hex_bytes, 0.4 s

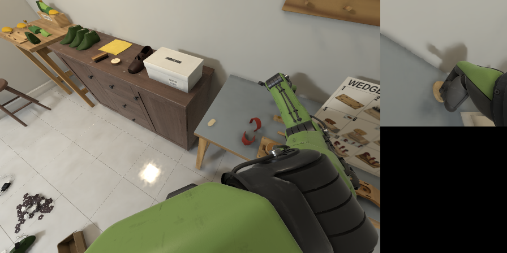R 539 542 527, 37 92 -10, 80 -26 55, 0, tips 21 44 80, 17 48 124, 6 44 75, -10 40 66. Base. Head -22 58. Camera 562, 0 85 53, 100 0 0

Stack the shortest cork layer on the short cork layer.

9EA6D072380984264CFFF8008008007FD813804800800800800800800800800800800800
